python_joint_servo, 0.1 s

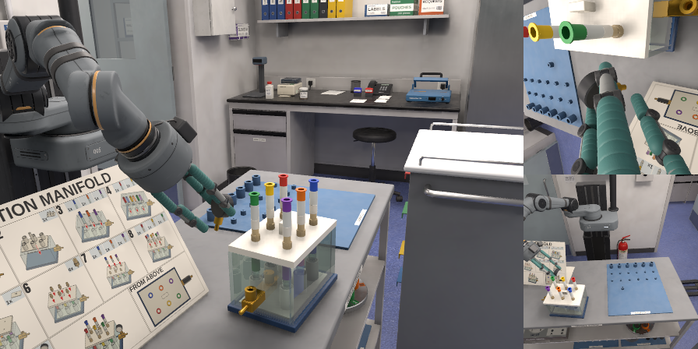R joints 83 -56 59 57 15 91 -102, 577 -192 191, 20 62 -76, 60 -69 -41, 51. Torso joints 851. Base. Camera 970 -846 509, -39 87 -31, 91 40 -3
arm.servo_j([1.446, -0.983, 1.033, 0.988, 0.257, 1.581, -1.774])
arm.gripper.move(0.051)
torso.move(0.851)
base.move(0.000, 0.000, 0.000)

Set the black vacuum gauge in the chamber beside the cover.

arm.servo_j([1.377, -0.814, 1.120, 0.852, 0.347, 1.642, -1.836])
arm.gripper.move(0.042)
